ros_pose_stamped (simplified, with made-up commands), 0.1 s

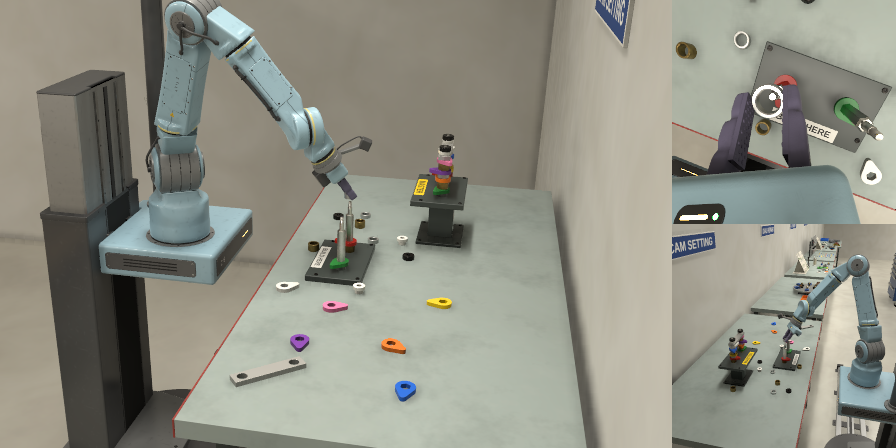R 493 -49 161, 49 29 -82, 50 -87 0, 25. Base. Camera 790 -1773 783, -17 91 -37, 98 20 2
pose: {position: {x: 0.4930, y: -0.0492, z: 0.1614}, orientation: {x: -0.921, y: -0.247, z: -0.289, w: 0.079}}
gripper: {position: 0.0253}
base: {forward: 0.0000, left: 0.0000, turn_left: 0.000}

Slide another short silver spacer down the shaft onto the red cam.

pose: {position: {x: 0.4936, y: -0.0490, z: 0.1574}, orientation: {x: -0.921, y: -0.248, z: -0.290, w: 0.077}}
gripper: {position: 0.0156}
